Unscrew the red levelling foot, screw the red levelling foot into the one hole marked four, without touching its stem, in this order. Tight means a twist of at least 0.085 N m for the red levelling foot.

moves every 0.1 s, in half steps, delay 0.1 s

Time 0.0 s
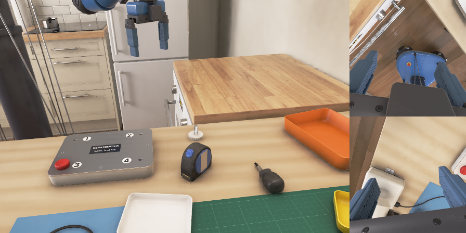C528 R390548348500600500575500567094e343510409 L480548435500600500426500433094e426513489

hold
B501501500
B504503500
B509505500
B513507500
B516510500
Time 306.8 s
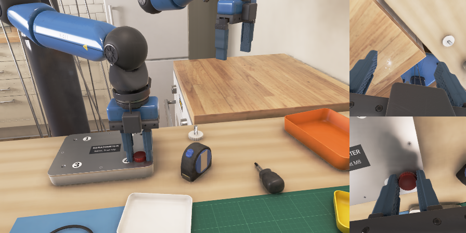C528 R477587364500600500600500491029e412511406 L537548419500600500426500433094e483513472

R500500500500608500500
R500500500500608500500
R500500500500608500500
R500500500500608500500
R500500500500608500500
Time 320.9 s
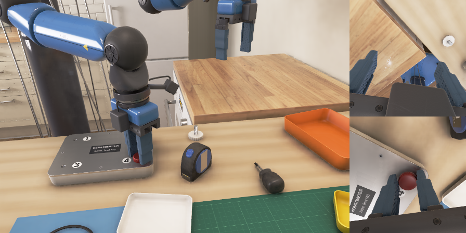C528 R477587364500600500567500426030e412511406 L537548419500600500426500433094e483513472

hold
hold
hold
R498500498500502500520
hold
hold
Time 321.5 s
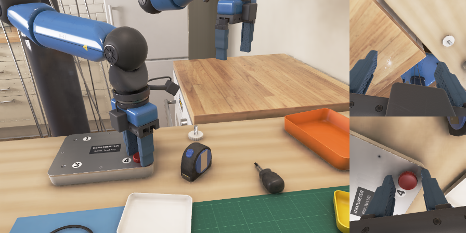C528 R477587364500600500565500424049e412511406 L537548419500600500426500433094e483513472

hold
R500492502500500500540
R500476502500500500540
R496462503498500500531
R491452506
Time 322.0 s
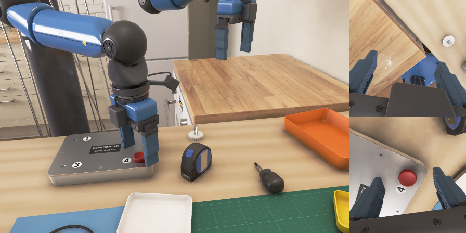C528 R477583364500600500565500424084e411511407 L537548419500600500426500433094e483513472

R484448512
R471446518
R462450524
R457458528
R466474522
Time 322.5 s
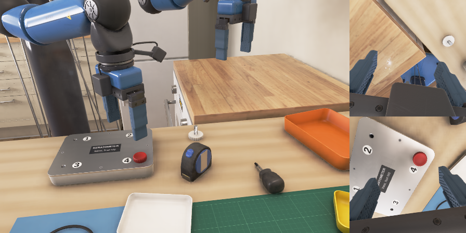C528 R470569368501600499565499424094e404517411 L537548419500600500426500433094e483513472

R484490512
R496498503
hold
hold
hold
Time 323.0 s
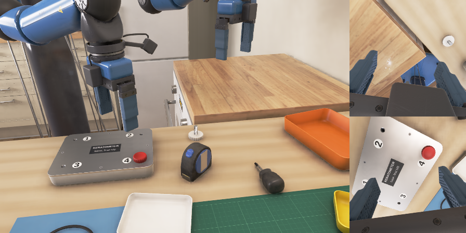C528 R467567370500600500565500424094e400520414 L537548419500600500426500433094e483513472

hold
hold
hold
hold
hold
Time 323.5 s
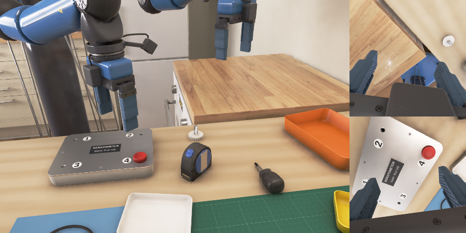C528 R467567370500600500565500424094e400519414 L537547419500600500426500433094e483513472

hold
hold
hold
hold
hold
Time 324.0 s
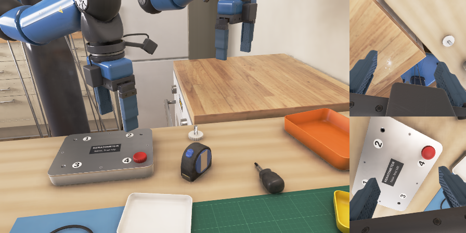C528 R467567370500600500565500424094e400519414 L537548419500600500426500433094e483513472

done
